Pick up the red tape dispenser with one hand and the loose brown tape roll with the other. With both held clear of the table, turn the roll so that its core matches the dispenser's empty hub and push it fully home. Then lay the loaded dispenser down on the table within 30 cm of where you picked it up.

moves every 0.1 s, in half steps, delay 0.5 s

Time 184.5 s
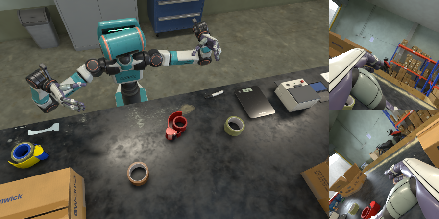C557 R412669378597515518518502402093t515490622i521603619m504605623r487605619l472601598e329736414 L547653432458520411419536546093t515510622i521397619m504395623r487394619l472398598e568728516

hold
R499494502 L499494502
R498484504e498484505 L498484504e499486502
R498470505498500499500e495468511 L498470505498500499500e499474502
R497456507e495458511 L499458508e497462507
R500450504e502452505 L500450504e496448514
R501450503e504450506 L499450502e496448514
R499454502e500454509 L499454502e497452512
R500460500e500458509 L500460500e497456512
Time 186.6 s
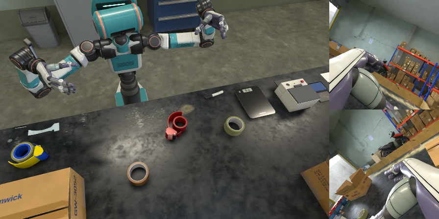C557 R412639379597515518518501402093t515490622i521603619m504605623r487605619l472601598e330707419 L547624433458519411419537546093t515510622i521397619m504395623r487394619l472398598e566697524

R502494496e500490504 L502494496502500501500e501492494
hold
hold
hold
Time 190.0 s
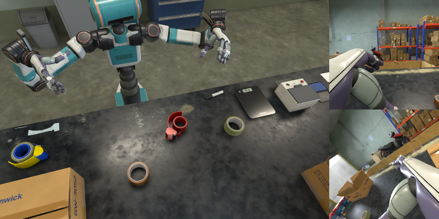C557 R412630379597515518518502402093t515463605i521630599m504632603r487632599l468624577e330696421 L550645415459565436456548576093t515510622i521397619m504395623r487394619l472398598e566694512

L463562466499552458500e492504455
L461562465496554459500e490504454
L459558464495556461500e489498451
L457552468492556464500e487496450
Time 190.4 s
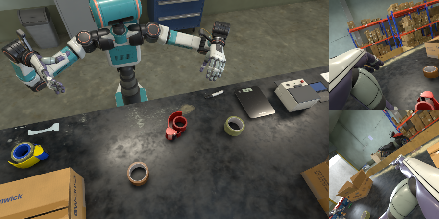C557 R412630378597515518518502402093t515463605i521630599m504632603r487632599l468624577e330696421 L546662407466582455495547588093t515510622i521397619m504395623r487394619l472398598e565697503

L456548472489556467500e485500454
L458544472485556469500e486494457
L460540476484556471500e487488459
L460534478485554474500e485492460
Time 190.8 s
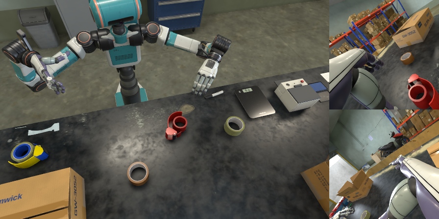C557 R412630378597515518518502402093t515463605i521630599m504632603r487632599l468624577e330696421 L539677399479592467544539581093t515510622i521397619m504395623r487394619l472398598e563698493

L460530478484552477500e486490463
L462528481484548482500e486490468
L468524484485544485500e487490470
L469520486484542486500e488488473
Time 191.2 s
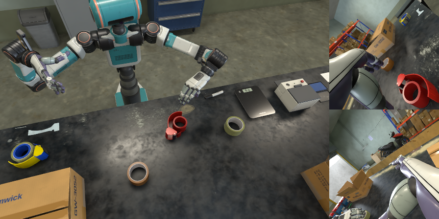C557 R412630378597515518518502402093t515463605i521630599m504632603r487632599l468624577e330696421 L530688392489593466582528550093t515510622i521397619m504395623r487394619l472398598e560697483

L471518487486538487500e487490475
L474514489487534490500e488490477
L477512492488528493500e492490483
L481510494492522494500e491494485
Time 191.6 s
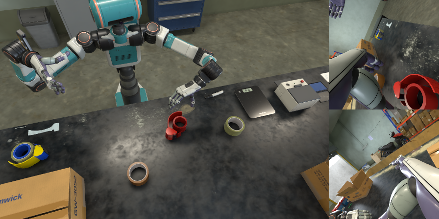C557 R412630378597515518518502402093t515463605i521630599m504632603r487632599l468624577e330696421 L521696387490591459598516511093t515510622i521397619m504395623r487394619l472398598e556695474

L486506496493518495500e493494486
L490504498495514498500e495496491
L495502498496508498500
L496500498498504499500
